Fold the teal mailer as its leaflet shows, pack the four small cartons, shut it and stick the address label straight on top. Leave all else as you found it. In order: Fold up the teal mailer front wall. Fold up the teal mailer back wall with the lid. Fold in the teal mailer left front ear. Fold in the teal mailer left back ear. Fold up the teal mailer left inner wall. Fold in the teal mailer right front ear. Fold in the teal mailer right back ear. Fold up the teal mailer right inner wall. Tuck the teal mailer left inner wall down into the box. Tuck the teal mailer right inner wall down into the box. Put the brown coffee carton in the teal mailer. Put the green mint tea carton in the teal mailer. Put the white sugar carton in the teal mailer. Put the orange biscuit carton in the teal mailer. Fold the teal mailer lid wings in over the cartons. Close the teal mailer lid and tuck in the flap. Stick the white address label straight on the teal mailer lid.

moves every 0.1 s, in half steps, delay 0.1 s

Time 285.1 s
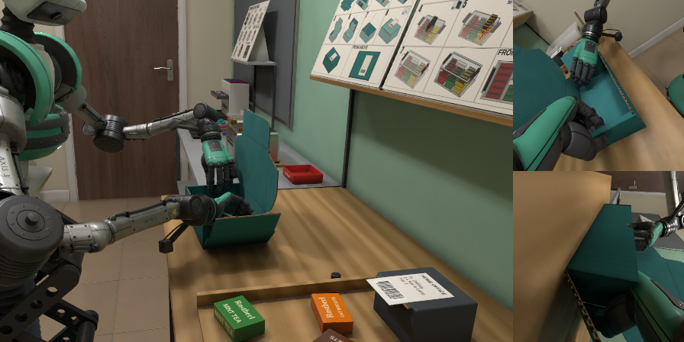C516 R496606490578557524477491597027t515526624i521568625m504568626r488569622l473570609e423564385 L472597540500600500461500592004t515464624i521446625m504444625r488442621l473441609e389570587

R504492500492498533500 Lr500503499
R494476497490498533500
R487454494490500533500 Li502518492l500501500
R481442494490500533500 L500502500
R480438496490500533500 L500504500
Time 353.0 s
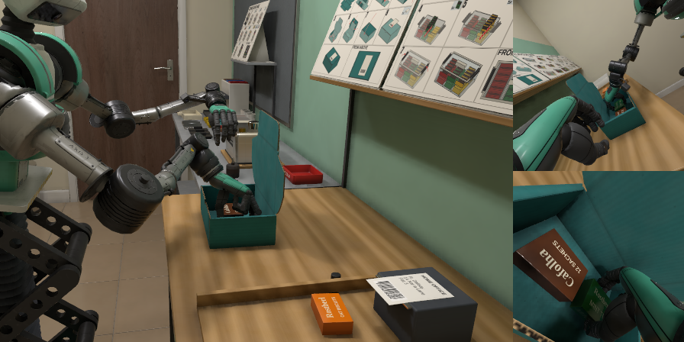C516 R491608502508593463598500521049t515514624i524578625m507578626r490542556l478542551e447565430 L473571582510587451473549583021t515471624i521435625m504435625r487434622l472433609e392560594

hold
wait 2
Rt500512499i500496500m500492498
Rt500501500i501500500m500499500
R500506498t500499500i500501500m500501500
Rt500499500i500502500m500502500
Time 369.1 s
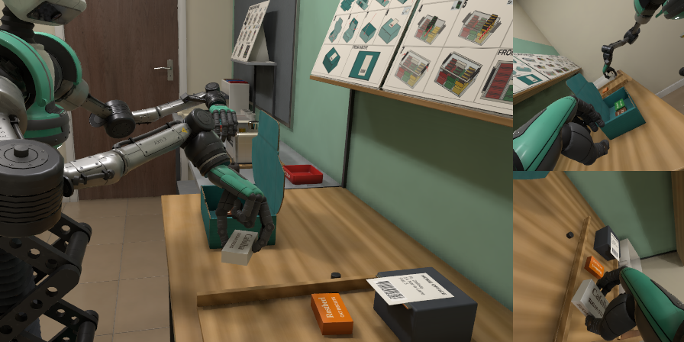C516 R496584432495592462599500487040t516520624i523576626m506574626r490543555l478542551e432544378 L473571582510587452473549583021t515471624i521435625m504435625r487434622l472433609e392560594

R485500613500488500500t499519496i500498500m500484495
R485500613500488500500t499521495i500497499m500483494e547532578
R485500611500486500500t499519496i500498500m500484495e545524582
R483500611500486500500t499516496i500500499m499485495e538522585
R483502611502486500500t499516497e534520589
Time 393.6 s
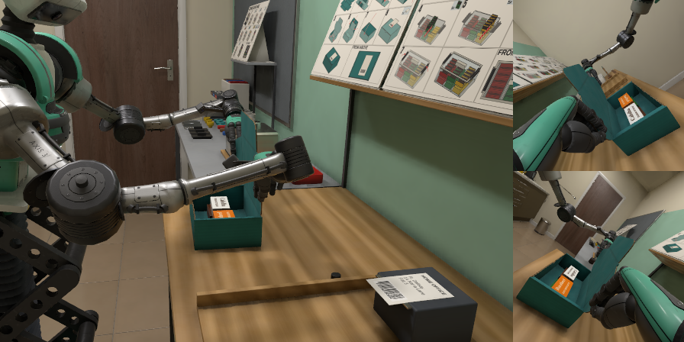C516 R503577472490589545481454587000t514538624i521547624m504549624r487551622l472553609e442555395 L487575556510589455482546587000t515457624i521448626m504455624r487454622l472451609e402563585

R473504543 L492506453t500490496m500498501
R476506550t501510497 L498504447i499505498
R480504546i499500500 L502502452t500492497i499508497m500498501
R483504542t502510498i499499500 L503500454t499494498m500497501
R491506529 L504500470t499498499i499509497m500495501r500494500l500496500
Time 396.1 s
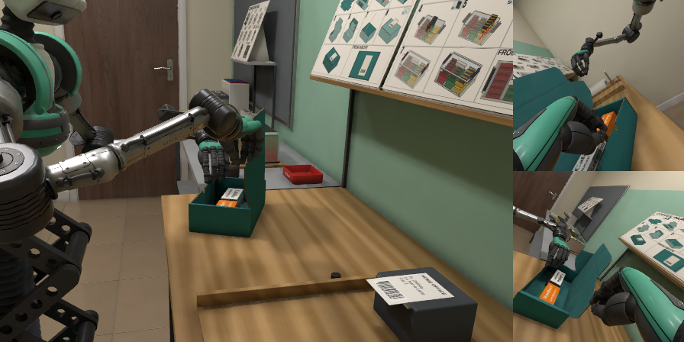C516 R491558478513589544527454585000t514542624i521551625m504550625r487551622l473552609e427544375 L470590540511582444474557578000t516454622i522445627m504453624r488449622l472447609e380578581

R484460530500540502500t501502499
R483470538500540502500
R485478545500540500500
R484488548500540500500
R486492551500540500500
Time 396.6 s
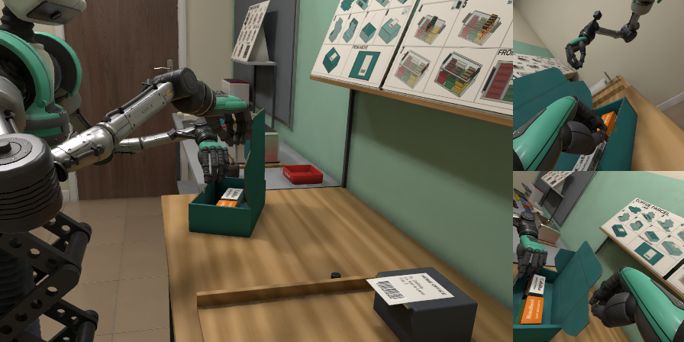C516 R487549486527589536554455571000t514542624i522550625m504550625r487551622l473552609e430541375 L470590540511582444474557578000t516454622i522445627m504453624r488449622l472447609e380578581

R488496553498542500500
R488498553498542500500
R487498555498540500500
R485498555498540500500
R486498553498540500500
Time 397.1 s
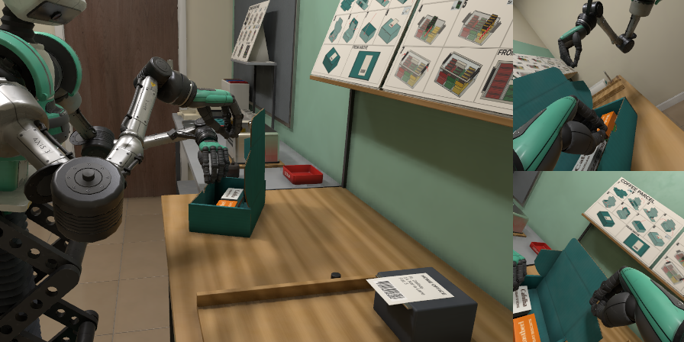C516 R484548499537589525576455548000t514542624i522550625m504550625r487551622l473552609e443553396 L470590540511582444474557578000t516454622i522445627m504453624r488449622l472447609e380578581

R486500553498540502500
R487500555498540502500
R488498549498538500500e529490610
R490498531498524500500
hold
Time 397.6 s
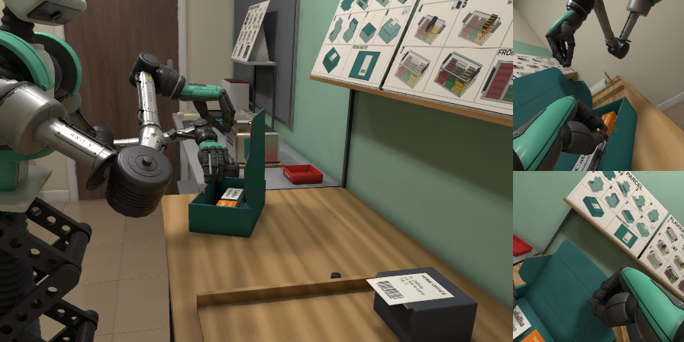C516 R481548512543590510588456520000t514542624i522550625m504550625r487551622l473552609e453556425 L470590540511582444474557578000t516454622i522445627m504453624r488449622l472447609e380578581

hold
hold
L500500500
hold
hold
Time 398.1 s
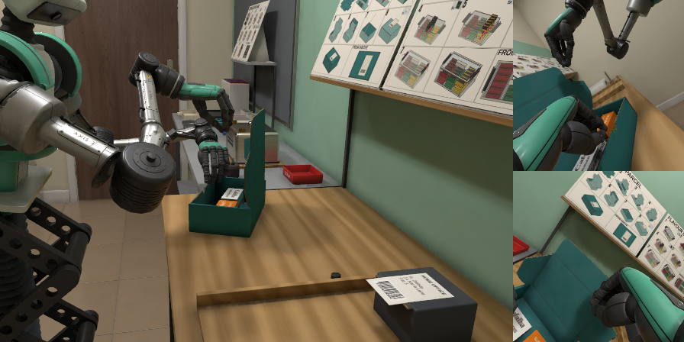C516 R481548512543590509588456519000t514542624i522550625m504550625r487551622l473552609e454555429 L470590540511582444474557578000t516454622i522445627m504453624r488449622l472447609e380579581

R500502500
hold
R500500500
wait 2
R495510495498490500500t501500500i500501500m500501500r500502500l499502500 L500490500502504498500t499503500i500501499m500496501r500498500l500498500
R487526488494476501500t501493500i501508501m500507500r500507500l499508500 L500474500509508495500t499512501i500492501m500493501r500492501l499493501
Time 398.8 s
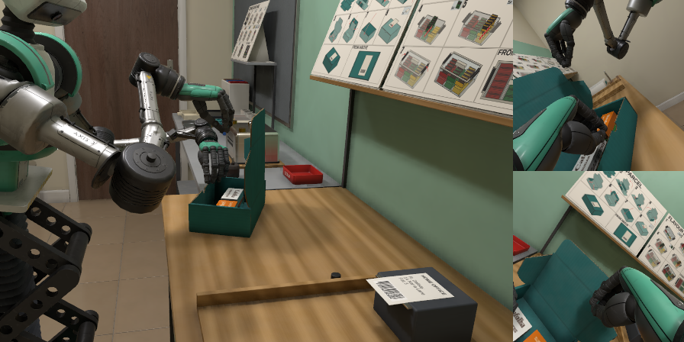C516 R481548512543590509588456519000t514542624i522550625m504550625r487551622l473552609e454555429 L470590540511582444474557578000t516454622i522445627m504453624r488449622l472447609e380579581

R482538484492468501500t501486500i500510500m500511500r500515501l498514500 L504466504513514493500t498520501i500488501m499482502r500487500l500485501
R480542482492464501500t501485501i499515500m500515500r500512500l500512500 L509466511513516493500t498520501i499488499m500485501r500490500l500489500
R478542483492462503500m500512500r500507499l500508500 L512476522513516495500t499512500i499491499m500488500r500492499
R480542484494462503500i499508500r500505499l501506500 L515486530513514493500i499496499m500494500r500494500l500495499
R480542484494464503500e473492424 L516492534513514493500t501501501r500495500
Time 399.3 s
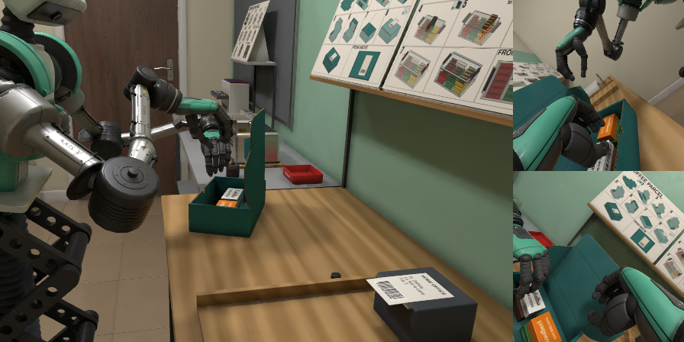C516 R476557509539591514580459544022t515527624i521565625m504565625r487564622l472566609e449558413 L471584543509587451485550585025t514475623i522433626m504436625r487437622l472434609e387574583

R480542484492464501500i500501500 L516496532513516493500m500498500
R480542484492464501500 L516496532515516494500t501499501
R482542484494464503500 L516498532515516494500i500500499
R484542486494464503500 L516498534513514495500i500501499
R485544488492462503500 L516498532513514495500t500499500
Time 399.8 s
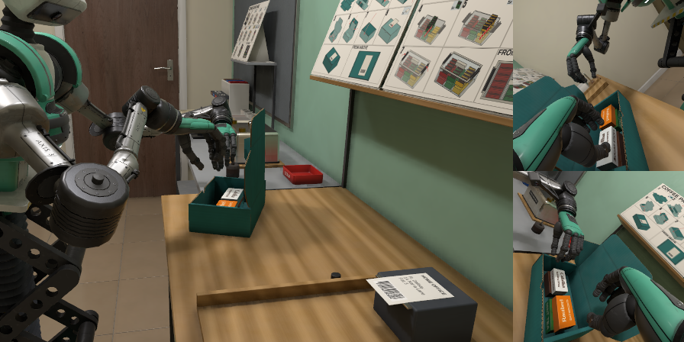C516 R472567506533593519564464568027t515526625i521568625m504568625r487568622l472570609e442556396 L475583551509591459499541591029t515475624i521431626m504432625r487432622l472430609e396567585

R487546488492462503500 L515504530515514494500
R493546491494464501500 L513514528515516494500
R497548494494464501500 L508524519513516493500
R498550498492464503500 L505530507513516493500
R502548498492464503500 L502526500511510495500
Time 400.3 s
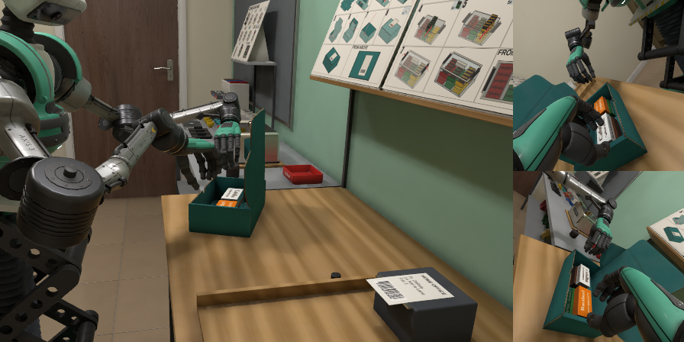C516 R468580503524595522535470589027t515526625i521568625m504568625r487568622l472570609e437551387 L479586560509595470515529595027t515474624i521432625m504432625r487432622l472430609e402561586

R502548500492464501500 L500514500
R502542500496472502500 L498512502
R500538500 L498522500
R500534500e500504502 L500532500
R498534500 L500534498
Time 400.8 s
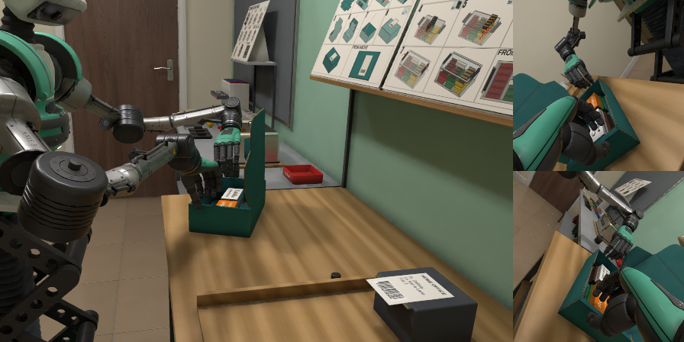C516 R468592503517596522512476596027t515526625i521568625m504568625r487568622l472570609e438549387 L479591560509596474519524595027t515474624i521432625m504432625r487432622l472430609e403562585

R500526500 L500524500
L498512500
hold
hold
hold
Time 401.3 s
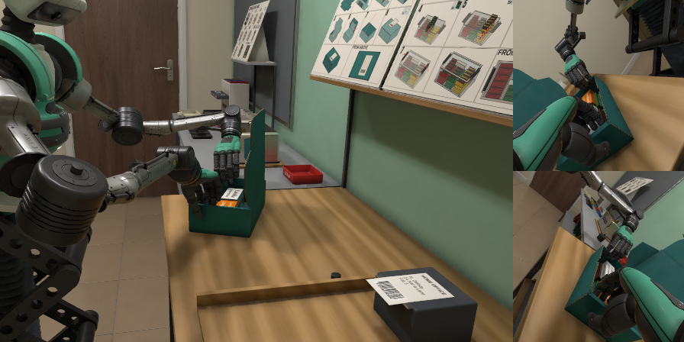C516 R468597503517596522512476596027t515526625i521568625m504568625r487568622l472570609e438550387 L479597560509596474519524595027t515474624i521432625m504432625r487432622l472430609e402563584

hold
hold
L500498500
hold
L500498500
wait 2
Rt500505500i500497500m500497500r500497500l500496500 Lt500497500i500503500m500503500r500503500l500503500
Rt500506500i500495500m500495500r500495500l500495500 Lt500495500i500504500m500505500r500505500l500505500
Rt500506500i500495500r500495500l500495500 Li500504500r500505500
Rt500505500i500495500m500495500r500495500l500494500 Lt500496500i500505500m500505500r500505500l500505500
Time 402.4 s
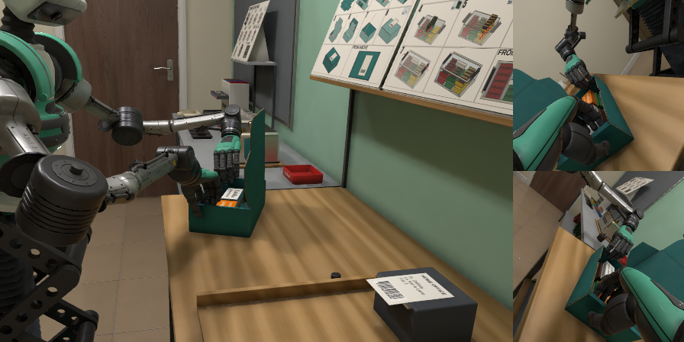C516 R468597503517596522512476596022t515529625i521565625m504565625r487566622l472567610e438551387 L479596560509596474519524595023t515472624i521434625m504434625r487434622l472432609e402563584

Rt500505500i500495500m500495500r500495500l500494500 Lt500496500i500505500m500505500r500505500l500505500
Rt500505500i500495500m500495500r500495500l500494500 Lt500496500i500505500m500505500r500505500l500505500
Rt500505500i500495500m500495500r500495500l500494500 Lt500496500i500505500m500505500r500505500l500505500
Rt500503500i500495500m500495500r500495500l500494500 Lt500501500i500505500m500505500r500505500l500505500
Rt500502499i500499499m500499499r500499500 Lt500501500i500505500m500505500r500505500l500505500
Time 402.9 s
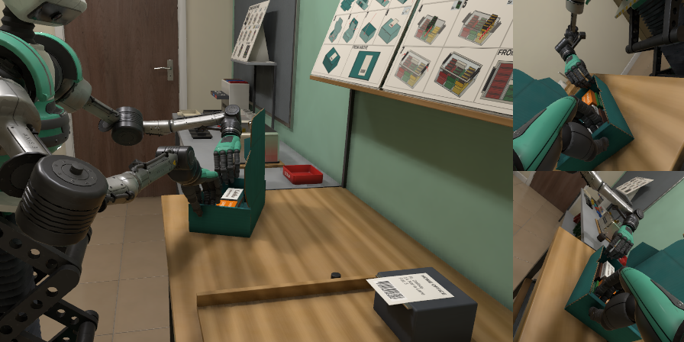C516 R468597503517596522512476596008t515535625i521558626m504558626r487559622l472559610e438550387 L479596560509596474519524595010t515467625i521441625m504442625r487442622l472440609e402563584

Rt501507498i500497499m501499499r501498499 Li500505500m500503500r500501500l501505500
Rt501513496i500495498m501498498r501497499 Lt500497499i500501499m500501499r500501499l501505500
Rt501514495i499493497m500496498 Lt500492498i499502499m500501499r500502499
Rm500496498r500497499 Lt501487496i499504497m500503498l500502500
Rt501514495i499493497m500495498r500496498 Lt501486496i499507497
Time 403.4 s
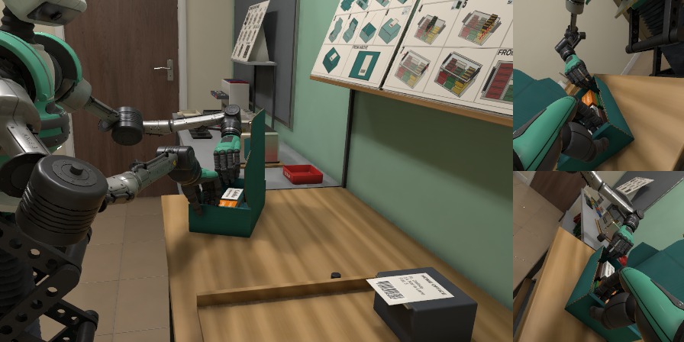C516 R468597503517596522512476596006t515537625i521557625m504558625r488558622l472554610e438551387 L479596560509596474519524595008t515467624i521445625m504444625r487444622l473447609e402563584

Rt501513496i500493498 Lm501504498r501503499
hold
hold
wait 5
R500500496500498500500 L498498496
R510500483500490500500 L492498483500490500500
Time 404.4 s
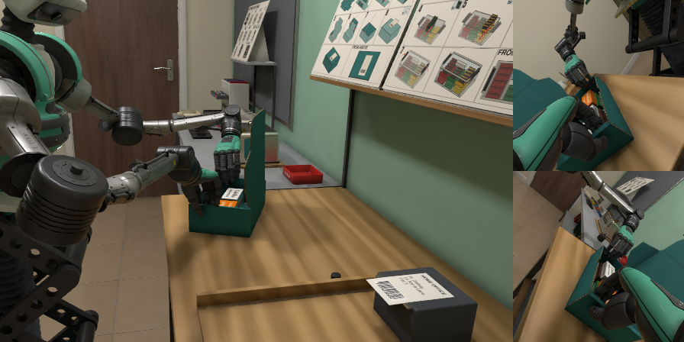C516 R468597503517596522512476596006t515537624i521557625m504558625r487558622l472554610e438550387 L479596560509596474519524595006t515466624i521445625m504445625r488444622l473448609e402563584

R522500468500482500500 L484498468500482500500
R531500461500478500500 L478498461500478500500
R531500459500478500500 L479500459500476500500
R531500461500478500500 L481500457498476500500e451522508
R531500463500478500500 L481498457498478500500i500505499
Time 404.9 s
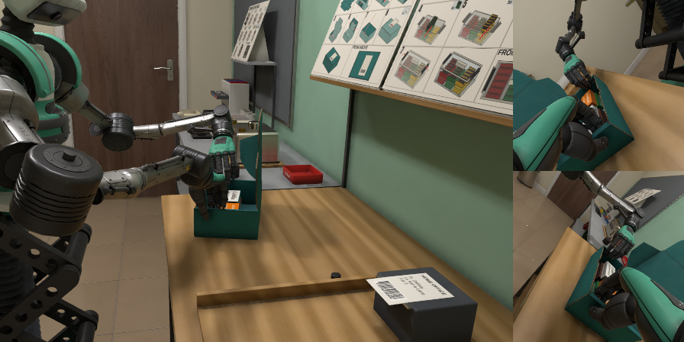C516 R473598496513596524498477597006t515536625i521557625m504557625r487558622l472554610e438545384 L476596553513596477506523597006t515466624i521445625m504445625r488444622l473448609e393569585

R533498464500476500500 L479498457498478500500
R531500463502476500500 L479500457498476500500
R529500463502476500500 L479500459500476500500
R526498467502480500500 L482498464500480500500
R516498480500488500500 L489498477498488500500
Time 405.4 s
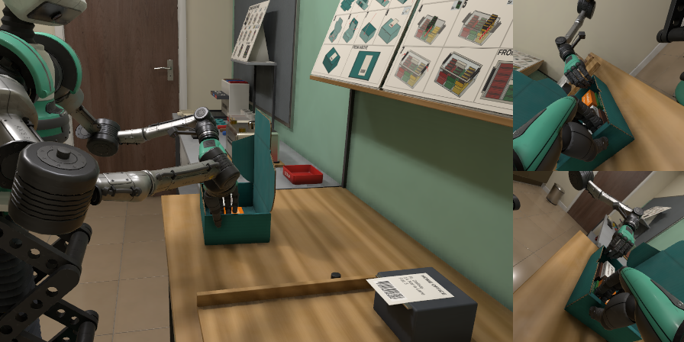C516 R480598486508596526478476595006t515536625i521556625m504557625r487558622l472554610e437545383 L471596542518596479485523596006t515466624i521446625m504445625r488445622l473448609e382574586

hold
hold
R500500500500500500500 L500500502500500500500
hold
hold
Rt502514495m500497499
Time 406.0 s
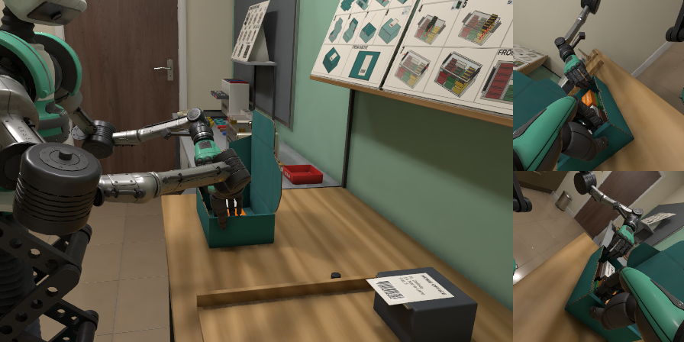C516 R483598484507596526472476593006t515537624i521557625m504557625r487558622l472554610e438545384 L469596539519596480480524595006t515466624i521445626m504445625r488444622l473448609e379575586

hold
R498498498
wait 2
Rt502513496
Rt501506498i500497499m500498499r500498499 Lt503479492i499511495m500506497r500504498
Rt500499500i500501500m500501500r500501500 Lt504471487i499515493m500508496r500505498
Rl500501500 Lt504471487
Rt500499500i500502500m500502500r500502500l500502500 Lt504471487i499516493m500509496l500501500
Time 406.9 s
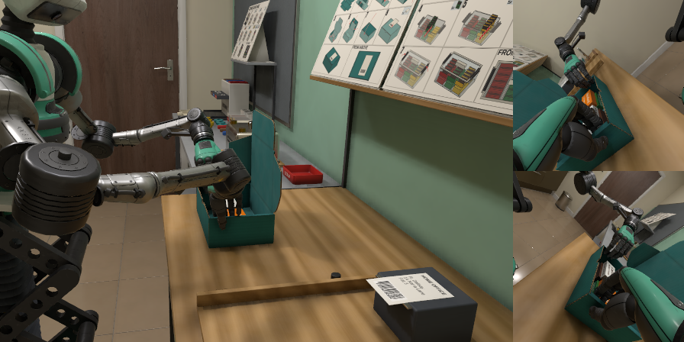C516 R482598483507596526472476593007t515536624i521558626m504558626r487559622l472554610e438545384 L469596540519596480480524595005t515465624i521445625m504445625r487444622l473448609e379575586

Rt500498500i500502500m500502500r500502500l500503500 Lr501506498
Rt500497500i500503500m500503500r500503500l500504500
Rt500493500i500506500m500506500r500506500l500507500 Lt503471487i497515493
Ri500505500l500511500
Rt500496500
